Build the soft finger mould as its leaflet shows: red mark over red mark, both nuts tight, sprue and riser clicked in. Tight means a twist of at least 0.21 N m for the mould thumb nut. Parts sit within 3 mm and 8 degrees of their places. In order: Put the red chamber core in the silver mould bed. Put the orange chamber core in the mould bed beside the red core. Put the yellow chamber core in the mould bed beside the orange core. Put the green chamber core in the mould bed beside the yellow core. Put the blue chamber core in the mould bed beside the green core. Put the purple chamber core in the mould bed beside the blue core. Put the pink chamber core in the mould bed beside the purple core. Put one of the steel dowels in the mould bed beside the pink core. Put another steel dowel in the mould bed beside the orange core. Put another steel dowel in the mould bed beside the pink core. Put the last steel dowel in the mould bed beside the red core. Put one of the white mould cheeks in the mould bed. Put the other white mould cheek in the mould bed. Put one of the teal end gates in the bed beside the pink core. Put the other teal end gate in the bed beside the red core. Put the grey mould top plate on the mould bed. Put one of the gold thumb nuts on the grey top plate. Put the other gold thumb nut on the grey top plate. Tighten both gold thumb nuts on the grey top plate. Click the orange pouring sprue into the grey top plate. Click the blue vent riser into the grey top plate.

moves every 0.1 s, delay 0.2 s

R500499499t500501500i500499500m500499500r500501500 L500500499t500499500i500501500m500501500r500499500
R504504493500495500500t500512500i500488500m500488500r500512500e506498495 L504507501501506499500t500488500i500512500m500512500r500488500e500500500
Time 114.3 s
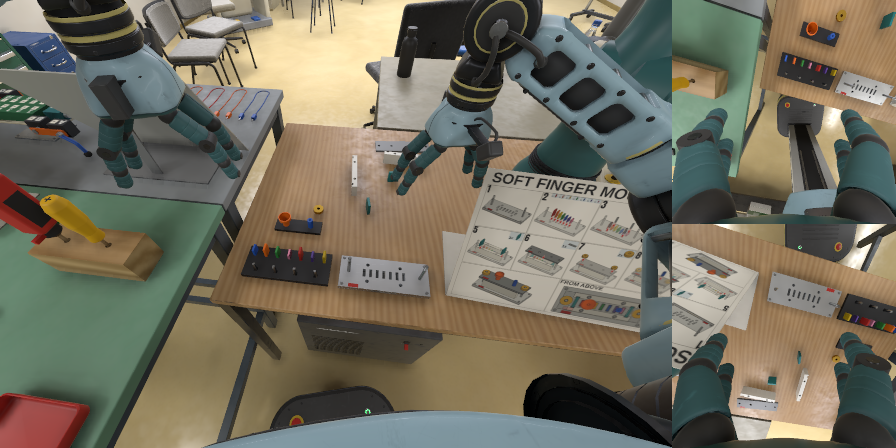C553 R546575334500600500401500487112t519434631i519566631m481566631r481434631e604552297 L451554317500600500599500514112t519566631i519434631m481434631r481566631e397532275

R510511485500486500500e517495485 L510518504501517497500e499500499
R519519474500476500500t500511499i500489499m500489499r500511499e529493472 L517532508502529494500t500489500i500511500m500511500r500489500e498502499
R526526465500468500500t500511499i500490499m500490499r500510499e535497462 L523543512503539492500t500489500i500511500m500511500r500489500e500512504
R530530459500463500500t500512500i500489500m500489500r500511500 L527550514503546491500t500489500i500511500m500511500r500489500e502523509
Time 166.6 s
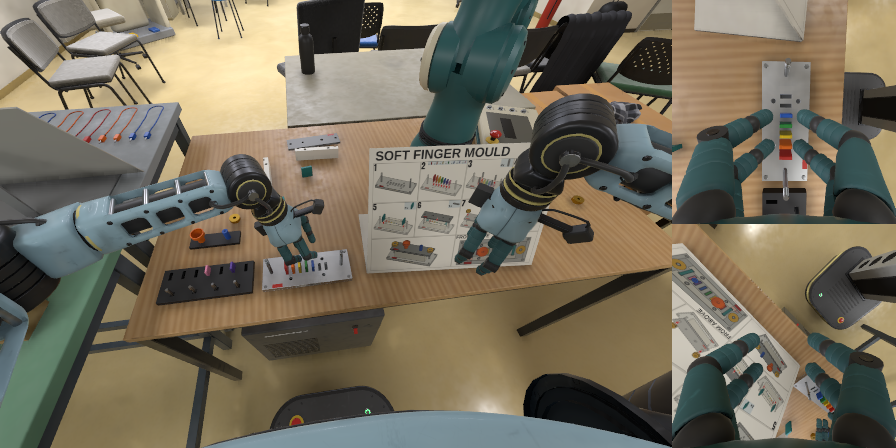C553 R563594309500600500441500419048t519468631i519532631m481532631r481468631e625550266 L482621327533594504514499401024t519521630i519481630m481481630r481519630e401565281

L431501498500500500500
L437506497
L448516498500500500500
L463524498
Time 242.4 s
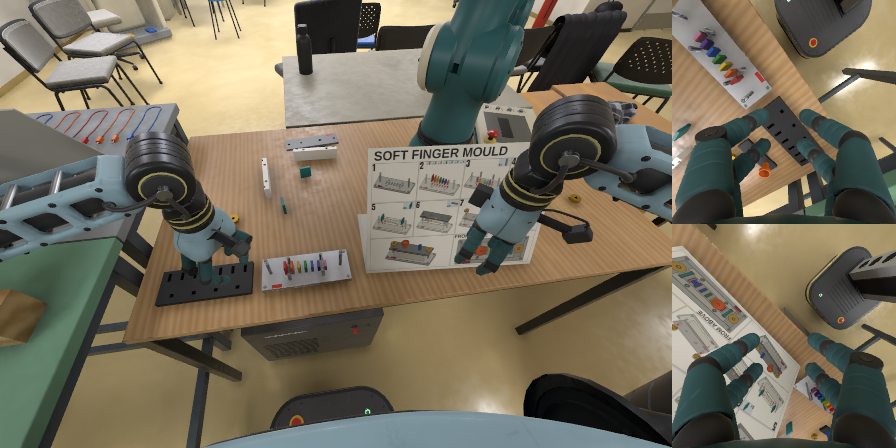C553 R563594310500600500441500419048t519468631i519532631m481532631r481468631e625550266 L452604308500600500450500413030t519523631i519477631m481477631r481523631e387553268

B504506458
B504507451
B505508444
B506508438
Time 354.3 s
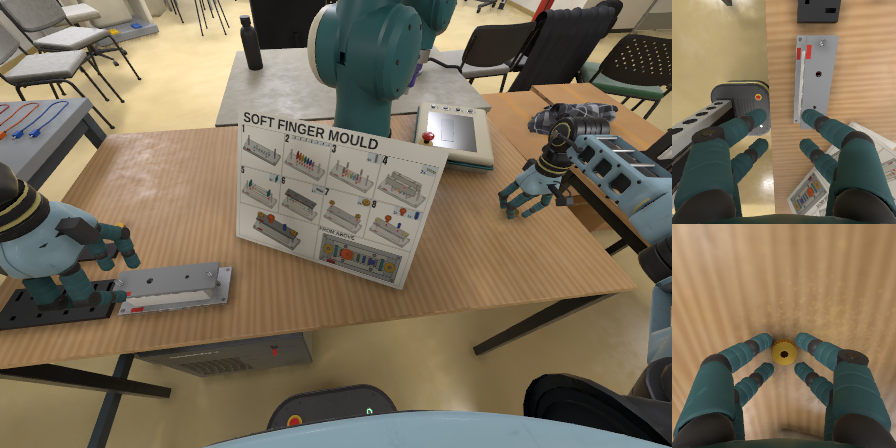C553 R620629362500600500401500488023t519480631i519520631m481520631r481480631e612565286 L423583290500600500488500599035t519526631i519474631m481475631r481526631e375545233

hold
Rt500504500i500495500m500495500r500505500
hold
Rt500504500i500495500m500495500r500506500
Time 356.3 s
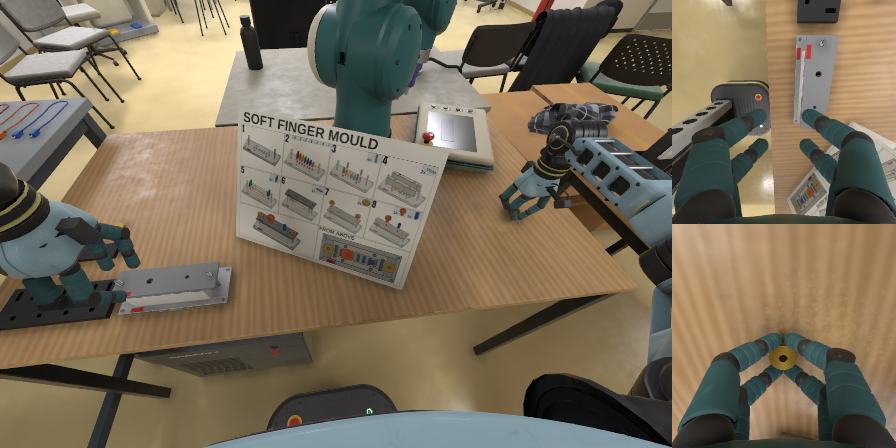C553 R620628361500600500401500488003t519490630i519508631m481508630r481491630e612565286 L423583290500600500488500599035t519526631i519474631m481475631r481526631e375545233

R469463457500492501500t500503499
R466463456499491501500
R462464458499491501500
R458466461499490501500
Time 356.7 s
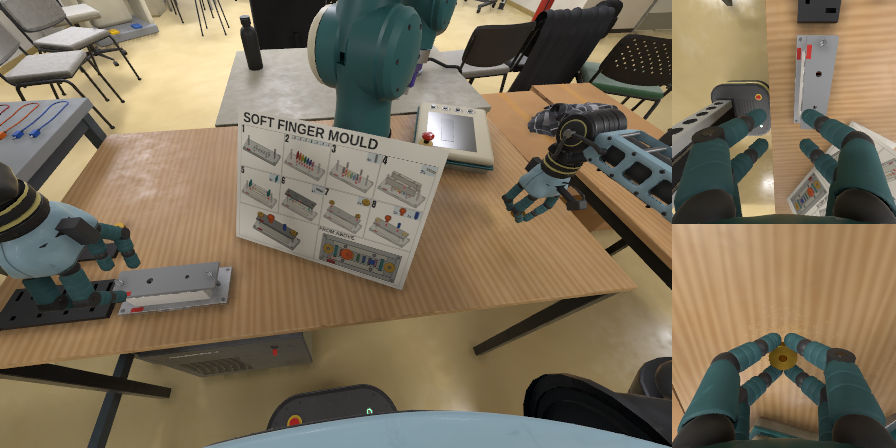C553 R611617349501600501402501479002t519490630i519508630m481507630r481491630e621559275 L423583290500600500488500599035t519526631i519474631m481475631r481526631e375545233

R454467465499489501500
R451469467498489501500
R448470470498489501500
R447471471499489501500
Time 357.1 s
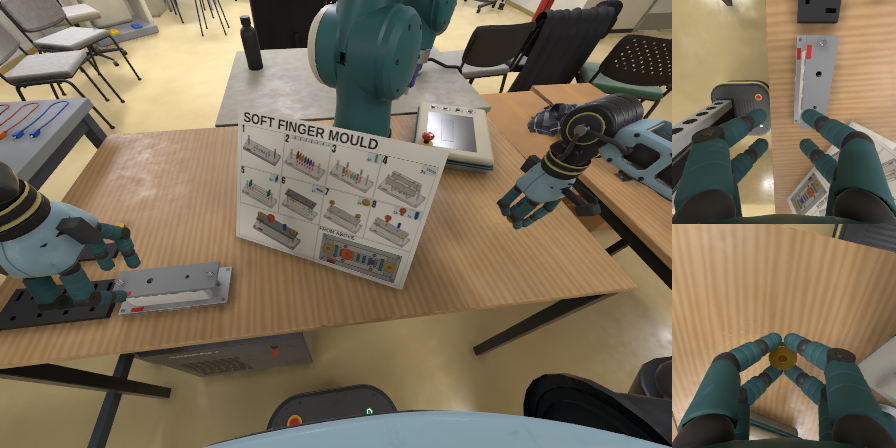C553 R596605336501600502406501467002t519490630i519508630m481507630r481491630e626553265 L423583290500600500488500599035t519526631i519474631m481475631r481526631e375545234

R446472473499488501500
R445473474499488501500e493503521
R443474476499488501500e488505529
R442475478499488501500e482505537
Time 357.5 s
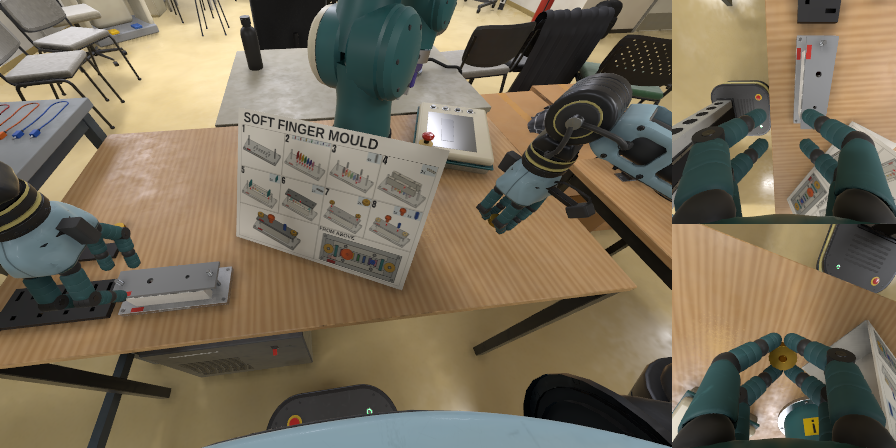C553 R577595326501600501411501454002t519490630i519508630m481507630r481491630e625552267 L423583290500600500488500599035t519526631i519474631m481475631r481526631e375545234

R441476480499488501500
R440477482499488501500e472502546
R439479483499488501500e466491547
R438480486500488500500e463481546
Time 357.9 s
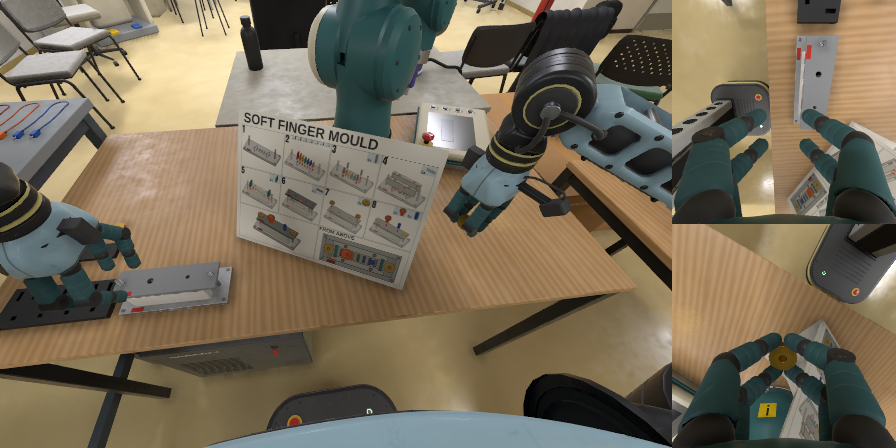C553 R557586319500600501418501442002t519490630i519508630m481507630r481491630e620555278 L423583290500600500488500599035t519526631i519474631m481475631r481526631e375545234

R436483490500488500500e458473543 Le501498500
R435487495500488501500e454467538
R435492502500489501500e450470534
R437495507500489501500e447479530
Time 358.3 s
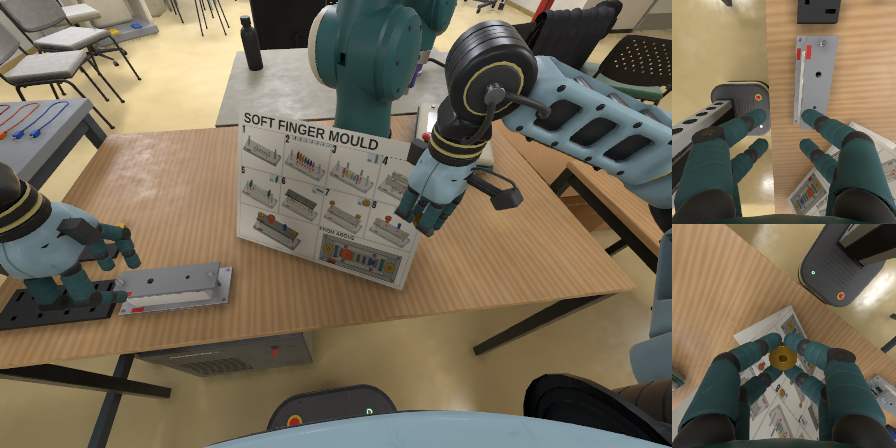C553 R534580314501600500428501431002t519490630i519508630m481507630r481491630e607549295 L423583290500600500488500599035t519526631i519474631m481475631r481526631e375545234

R445498509500491501500e451489524
R456499508500493501500
R473499504501495502500
R488499501
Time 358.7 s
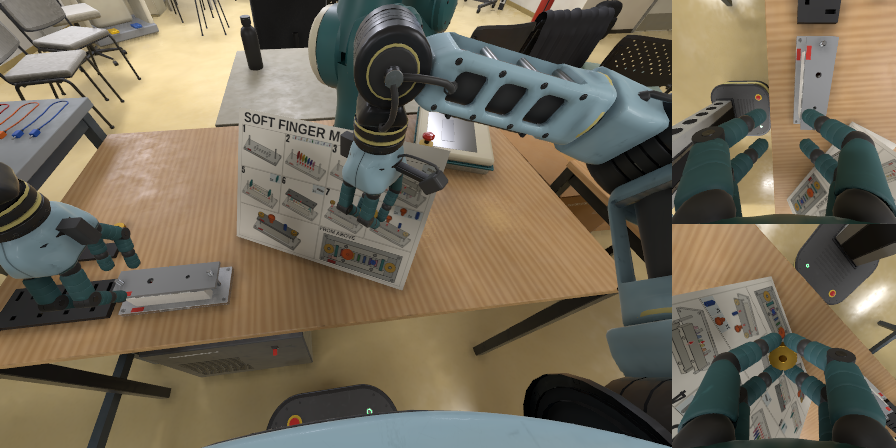C553 R513578317501600499437500422002t519490630i519508630m481507630r481491630e588541306 L423583290500600500488500599035t519526631i519474631m481475631r481526631e375545233

hold
L502499499500500501500
hold
hold
